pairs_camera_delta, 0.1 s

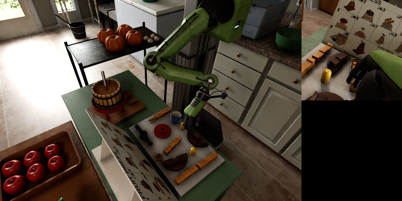R 204 125 847, 7 87 49, -83 32 -45, 33, tips 15 23 124, 24 71 126, 6 71 125, -10 40 66. Base. Camera 771, -2 -73 -68

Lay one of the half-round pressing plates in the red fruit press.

position x=+4 y=+10 z=+15 rotation rx=+1.5 ry=+0.2 rz=-1.8 grip=+1 thumb thumb_x=+0 thumb_y=+0 thumb_z=+0 index index_x=+0 index_y=+0 index_z=+0 middle middle_x=+0 middle_y=+0 middle_z=+0 ring ring_x=+0 ring_y=+0 ring_z=+0 | base forward=+0 left=+0 turn_left=+0.0
